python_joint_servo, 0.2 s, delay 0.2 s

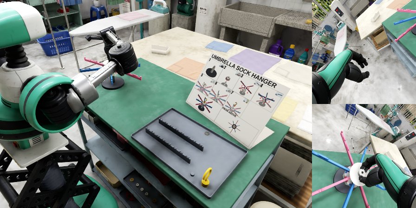R joints 111 8 -98 75 92 -52 22, 556 140 1015, 0 0 -100, 67 74 0, 18, tips 14 30 124, 23 63 125, 6 61 125, -10 43 56, -22 42 51. L joints 126 101 -85 95 91 -87 -6, 396 561 1132, 1 0 -100, -100 0 -1, 18, tips 15 -30 125, 24 -63 125, 6 -63 125, -10 -40 66, -21 -39 60. Torso joints 238. Base. Camera -176 -811 1578, 61 50 -61, 63 -77 0
right.servo_j([1.935, 0.141, -1.718, 1.303, 1.599, -0.916, 0.383])
right.gripper.move(0.018)
right.move_thumb(0.014, 0.030, 0.124)
right.move_index(0.023, 0.063, 0.125)
right.move_middle(0.006, 0.061, 0.125)
right.move_ring(-0.010, 0.043, 0.056)
right.move_little(-0.022, 0.042, 0.051)
left.servo_j([2.207, 1.766, -1.478, 1.666, 1.590, -1.516, -0.099])
left.gripper.move(0.018)
left.move_thumb(0.015, -0.030, 0.125)
left.move_index(0.024, -0.063, 0.125)
left.move_middle(0.006, -0.063, 0.125)
left.move_ring(-0.010, -0.040, 0.066)
left.move_little(-0.021, -0.039, 0.060)
torso.move(0.238)
base.move(0.000, 0.000, 0.000)

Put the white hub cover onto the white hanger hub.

right.servo_j([1.906, 0.143, -1.734, 1.314, 1.566, -0.888, 0.401])
right.gripper.move(0.002)
right.move_thumb(0.016, 0.044, 0.120)
right.move_index(0.022, 0.053, 0.122)
right.move_middle(0.006, 0.057, 0.124)
right.move_little(-0.021, 0.042, 0.051)
left.move_little(-0.021, -0.039, 0.059)
